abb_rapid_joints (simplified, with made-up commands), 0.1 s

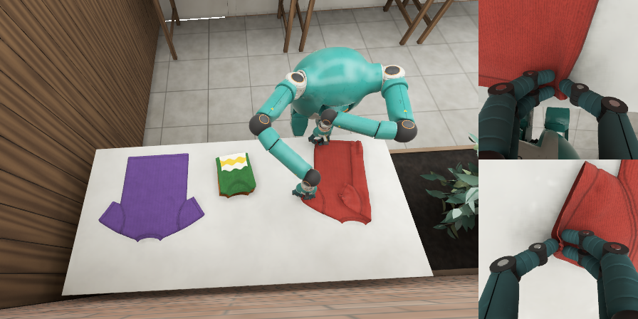R joints 123 69 -98 92 105 -72 -36, 572 -223 817, 1 4 -100, 13 99 4, 4, tips 0 -8 141, 12 12 144, -12 12 144. L joints 127 21 -82 115 95 -83 -150, 281 -93 816, 0 3 -100, -1 -100 -3, 5, tips 0 10 142, 12 -12 144, -12 -12 144. Torso joints 354. Base. Camera 904 -509 1963, -43 -1 -90, 6 100 -4
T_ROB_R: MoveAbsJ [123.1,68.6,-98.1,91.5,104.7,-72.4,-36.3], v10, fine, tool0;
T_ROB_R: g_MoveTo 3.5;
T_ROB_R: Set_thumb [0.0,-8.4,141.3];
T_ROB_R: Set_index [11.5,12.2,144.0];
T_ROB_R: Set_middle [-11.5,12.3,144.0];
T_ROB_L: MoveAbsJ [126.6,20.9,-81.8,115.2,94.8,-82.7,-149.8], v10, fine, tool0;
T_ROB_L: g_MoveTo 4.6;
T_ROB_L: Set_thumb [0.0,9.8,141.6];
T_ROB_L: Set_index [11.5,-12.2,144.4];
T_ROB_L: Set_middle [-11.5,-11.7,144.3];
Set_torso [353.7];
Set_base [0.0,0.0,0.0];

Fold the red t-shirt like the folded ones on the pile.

T_ROB_R: MoveAbsJ [123.1,68.2,-98.0,91.4,104.7,-72.4,-36.0], v20, fine, tool0;
T_ROB_R: g_MoveTo 0.0;
T_ROB_R: Set_thumb [0.0,-5.2,140.6];
T_ROB_R: Set_index [11.5,7.2,143.0];
T_ROB_R: Set_middle [-11.5,7.3,143.0];
T_ROB_L: MoveAbsJ [126.4,21.5,-81.8,115.9,94.7,-82.6,-149.7], v30, fine, tool0;
T_ROB_L: g_MoveTo 0.5;
T_ROB_L: Set_thumb [0.0,4.8,140.6];
T_ROB_L: Set_index [11.5,-7.9,143.5];
T_ROB_L: Set_middle [-11.5,-6.7,143.3];
Set_base [0.1,-0.2,0.0];
